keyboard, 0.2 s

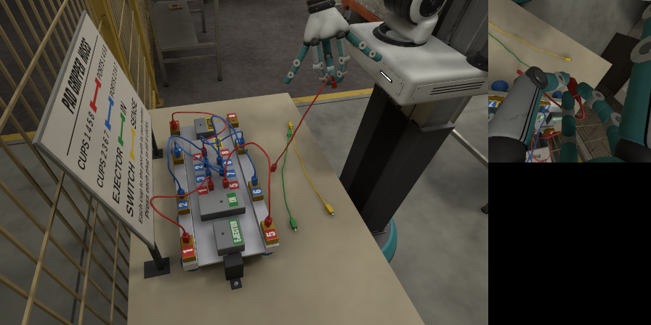R 218 372 640, 28 89 -37, -18 -33 -93, 16, tips 0 -14 146, 110 -36 131, 11 12 147, -11 12 147, -110 -35 132. Base. Camera 668, 1 73 69, 100 -1 0

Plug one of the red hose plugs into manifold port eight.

> a1 f4 s19 k4 q4 j2 z3 middle -1 0 0 ring 1 0 0
